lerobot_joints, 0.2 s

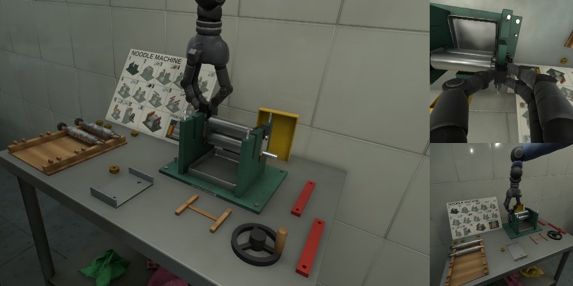R joints 80 59 -97 99 -69 -14 64, 761 -455 992, 15 -2 -99, 44 90 5, 18, tips 0 -23 176, 15 19 178, -15 18 178. Torso joints 916. Camera 60 -482 1193, 91 -1 -42, 3 -100 8
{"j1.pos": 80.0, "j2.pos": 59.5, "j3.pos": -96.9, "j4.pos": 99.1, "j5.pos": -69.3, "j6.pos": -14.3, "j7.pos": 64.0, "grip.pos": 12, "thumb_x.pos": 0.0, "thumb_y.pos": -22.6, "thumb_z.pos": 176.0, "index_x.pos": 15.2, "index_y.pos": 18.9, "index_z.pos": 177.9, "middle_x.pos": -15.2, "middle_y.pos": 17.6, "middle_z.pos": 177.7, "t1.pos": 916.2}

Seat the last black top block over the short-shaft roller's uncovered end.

{"j1.pos": 79.9, "j2.pos": 59.6, "j3.pos": -96.9, "j4.pos": 99.3, "j5.pos": -69.2, "j6.pos": -14.3, "j7.pos": 64.0, "grip.pos": 2, "thumb_x.pos": 0.0, "thumb_y.pos": -7.0, "thumb_z.pos": 169.4, "index_x.pos": 15.2, "index_y.pos": 5.7, "index_z.pos": 173.3, "middle_x.pos": -15.2, "middle_y.pos": 4.6, "middle_z.pos": 172.8, "t1.pos": 916.3}
